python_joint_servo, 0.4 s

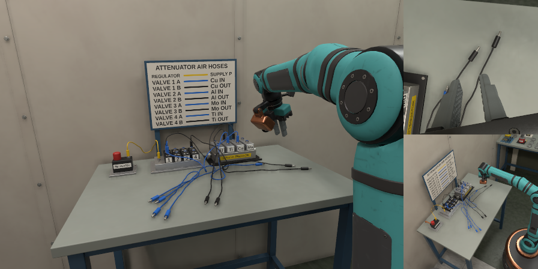R joints 15 2 91 -20 75 -119, 685 -243 161, 12 -37 -92, -96 -29 0, 24. Camera -80 308 380, 93 -27 -24, -29 -96 -4
arm.servo_j([0.262, 0.037, 1.584, -0.347, 1.311, -2.070])
arm.gripper.move(0.024)

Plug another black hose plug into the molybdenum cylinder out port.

arm.servo_j([0.281, 0.026, 1.616, -0.362, 1.272, -2.092])
